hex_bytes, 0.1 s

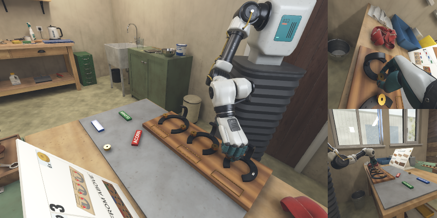R 247 393 386, 0 100 0, 29 0 -96, 11, tips 13 29 124, 16 63 126, 6 45 69, -10 42 62, -22 41 56. Base. Camera 447, 2 50 87, 100 -5 0

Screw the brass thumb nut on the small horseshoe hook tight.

800800800800800800D768007F0801801813804800800800800800800800800800800800800
